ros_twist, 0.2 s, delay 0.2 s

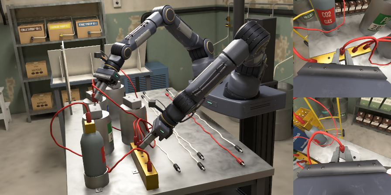R 726 60 1060, 65 26 -71, 37 -93 0, 15. L 617 289 913, 62 -33 -71, -47 -88 0, 15. Base. Camera 989 1309 1447, -34 -89 -31, -92 38 -7

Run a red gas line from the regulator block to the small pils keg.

right_twist: {linear: {x: -0.001, y: -0.003, z: -0.001}, angular: {x: 0.00, y: 0.00, z: 0.00}}
right_gripper: {position: 0.000}
left_twist: {linear: {x: 0.002, y: -0.003, z: -0.002}, angular: {x: 0.00, y: 0.00, z: 0.00}}
left_gripper: {position: 0.000}
cmd_vel: {linear: {x: 0.000, y: 0.000}, angular: {z: 0.00}}
